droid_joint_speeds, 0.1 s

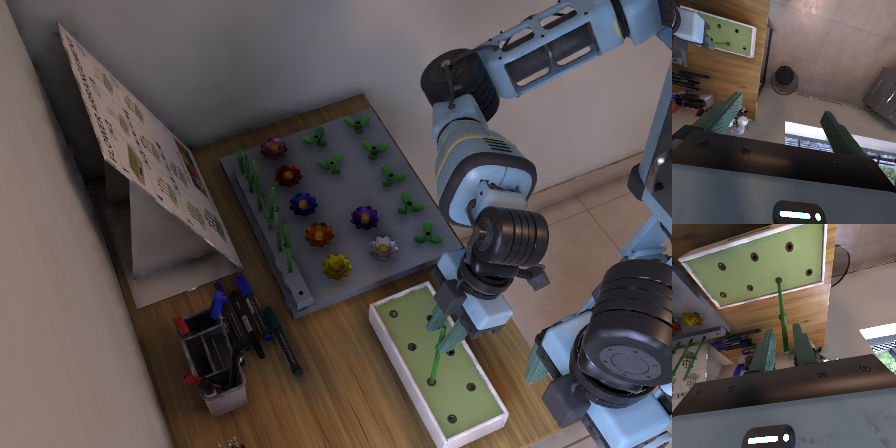R joints 71 17 -71 100 44 -97 72, 476 -35 209, 34 0 -94, 0 100 0, 25. L joints 119 35 -90 83 -75 103 -130, 501 208 466, 0 0 -100, 0 100 0, 110. Torso joints 508. Base. Camera 812 362 1178, -24 -53 -81, -91 41 -1

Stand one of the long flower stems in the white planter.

[0.01, 0.01, 0.01, 0.04, 0.01, -0.03, 0.01, 0.74, 0.00, 0.00, 0.00, 0.00, 0.00, 0.00, 0.00, 0.00, 0.000, 0.000, 0.000, 0.00]
